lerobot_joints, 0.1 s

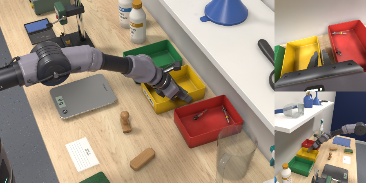R joints -47 82 41 -10 20 1, 578 582 47, 45 46 -76, 71 -70 0, 19. Torso joints 272. Camera 866 -547 1231, -28 65 -71, 93 36 -3
{"j1.pos": -47.2, "j2.pos": 81.8, "j3.pos": 40.8, "j4.pos": -9.7, "j5.pos": 20.1, "j6.pos": 0.7, "grip.pos": 17, "t1.pos": 272.2}

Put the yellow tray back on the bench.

{"j1.pos": -47.2, "j2.pos": 75.1, "j3.pos": 50.3, "j4.pos": -9.7, "j5.pos": 17.2, "j6.pos": 2.3, "grip.pos": 17, "t1.pos": 272.2}
